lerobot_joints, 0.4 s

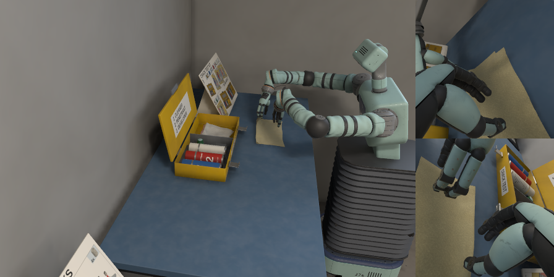R joints 86 46 -51 83 113 -81 8, 606 -62 77, -1 0 -100, 41 91 0, 36, tips 12 15 104, 18 63 105, 4 64 105. L joints 98 53 -71 100 116 -63 10, 529 21 78, 0 1 -100, -28 96 1, 36, tips 13 -15 104, 18 -63 105, 3 -64 105. Torso joints 157. Base. Camera 569 1779 946, 15 -86 -49, -98 -19 2
{"right_j1.pos": 85.6, "right_j2.pos": 46.2, "right_j3.pos": -51.0, "right_j4.pos": 83.3, "right_j5.pos": 112.6, "right_j6.pos": -80.7, "right_j7.pos": 8.5, "right_grip.pos": 44, "right_thumb_x.pos": 12.5, "right_thumb_y.pos": 15.2, "right_thumb_z.pos": 104.4, "right_index_x.pos": 17.8, "right_index_y.pos": 63.5, "right_index_z.pos": 105.4, "right_middle_x.pos": 3.6, "right_middle_y.pos": 63.7, "right_middle_z.pos": 105.2, "left_j1.pos": 97.7, "left_j2.pos": 53.5, "left_j3.pos": -71.2, "left_j4.pos": 100.0, "left_j5.pos": 115.9, "left_j6.pos": -63.5, "left_j7.pos": 10.0, "left_grip.pos": 44, "left_thumb_x.pos": 12.9, "left_thumb_y.pos": -15.2, "left_thumb_z.pos": 104.3, "left_index_x.pos": 17.8, "left_index_y.pos": -63.5, "left_index_z.pos": 105.2, "left_middle_x.pos": 3.2, "left_middle_y.pos": -63.7, "left_middle_z.pos": 105.3, "t1.pos": 157.4, "forward.pos": 0.0, "left.pos": 0.0, "turn_left.pos": 0.0}

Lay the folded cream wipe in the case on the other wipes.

{"right_j1.pos": 87.0, "right_j2.pos": 38.9, "right_j3.pos": -49.5, "right_j4.pos": 72.7, "right_j5.pos": 121.1, "right_j6.pos": -87.3, "right_j7.pos": -7.9, "right_grip.pos": 45, "right_thumb_x.pos": 12.6, "right_thumb_y.pos": 15.0, "right_thumb_z.pos": 104.4, "right_index_x.pos": 17.8, "right_index_y.pos": 64.1, "right_index_z.pos": 105.1, "right_middle_x.pos": 3.7, "right_middle_y.pos": 63.0, "right_middle_z.pos": 105.1, "left_j1.pos": 96.2, "left_j2.pos": 48.3, "left_j3.pos": -69.1, "left_j4.pos": 94.7, "left_j5.pos": 121.6, "left_j6.pos": -67.0, "left_j7.pos": -1.4, "left_grip.pos": 44, "left_thumb_x.pos": 12.5, "left_thumb_y.pos": -15.0, "left_thumb_z.pos": 104.4, "left_index_x.pos": 17.6, "left_index_y.pos": -63.6, "left_index_z.pos": 105.8, "left_middle_x.pos": 3.2, "left_middle_y.pos": -63.5, "left_middle_z.pos": 105.3, "t1.pos": 157.4, "forward.pos": -0.1, "left.pos": -0.1, "turn_left.pos": 0.0}
